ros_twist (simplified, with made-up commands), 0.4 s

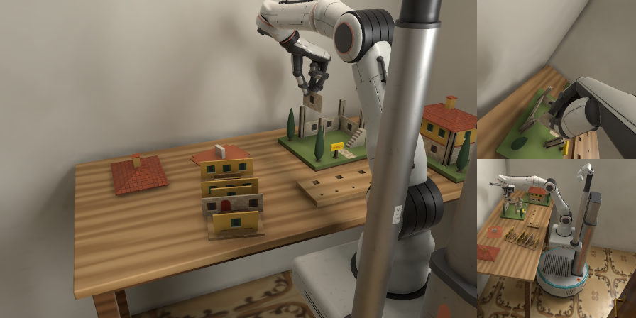R 681 -122 209, -2 -8 -100, 8 -99 8, 0, tips 21 56 176, 34 77 178, 9 77 177, -15 61 80, -31 59 73. Base. Camera -460 531 621, 84 -29 -46, -34 -94 -3

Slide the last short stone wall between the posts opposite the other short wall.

twist: {linear: {x: -0.004, y: 0.002, z: -0.020}, angular: {x: -0.07, y: -0.02, z: 0.01}}
gripper: {position: 0.000}
thumb: {thumb_x: 0.000, thumb_y: 0.000, thumb_z: 0.000}
index: {index_x: 0.000, index_y: 0.000, index_z: 0.000}
middle: {middle_x: 0.000, middle_y: 0.000, middle_z: 0.000}
ring: {ring_x: 0.000, ring_y: 0.000, ring_z: 0.000}
little: {little_x: 0.000, little_y: 0.000, little_z: 0.000}
cmd_vel: {linear: {x: 0.000, y: 0.000}, angular: {z: 0.000}}
